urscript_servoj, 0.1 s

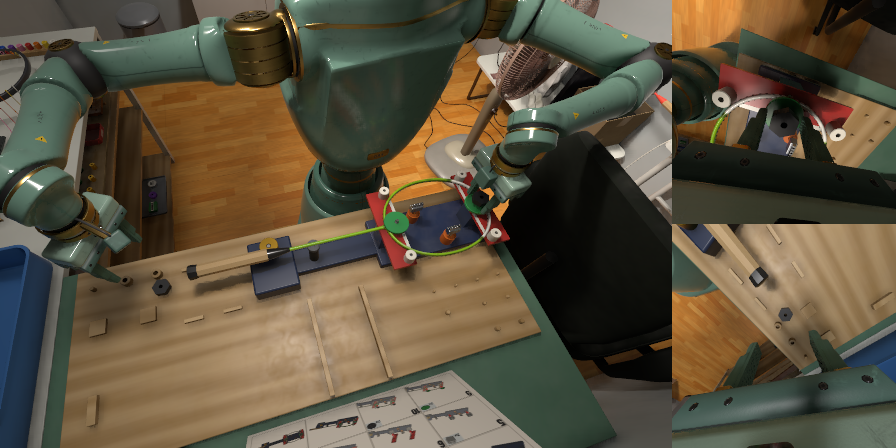R joints 116 112 -97 111 -135 122 -101, 282 -576 191, 0 1 -100, 84 -54 -1, 68. L joints 94 43 -94 129 115 -105 -150, 377 147 129, 0 0 -100, 100 0 0, 46. Torso joints 268. Base. Camera 631 -325 733, -45 21 -87, 37 93 3
servoj([2.0232, 1.9594, -1.6988, 1.9288, -2.3489, 2.1351, -1.7669]) # right
rq_move(98) # right
servoj([1.6453, 0.7482, -1.6320, 2.2554, 2.0044, -1.8316, -2.6200]) # left
rq_move(148) # left
set_torso([0.268])
set_base([0.000, 0.000, 0.0000])

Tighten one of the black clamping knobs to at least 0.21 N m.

servoj([1.6970, 0.7416, -1.6858, 2.2507, 2.0071, -1.7758, -2.1895]) # left
set_base([0.000, 0.000, 0.0003])
